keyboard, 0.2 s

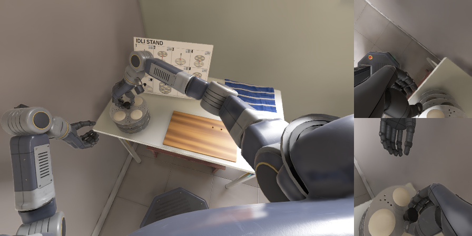R -230 555 421, 1 100 1, -97 1 -23, 26, tips 14 26 125, 22 67 126, 4 68 126, -12 66 121, -27 67 109. L -338 529 282, 35 61 71, 33 -79 52, 27, tips 15 -26 125, 21 -68 125, 4 -67 125, -12 -68 122, -28 -70 109. Base. Camera 710, 0 85 53, 100 0 0

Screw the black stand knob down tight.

R> s2 e20 x16 thumb 1 10 -2 index -1 -4 -1 middle 1 -3 -2 ring 0 -1 0 L> x1
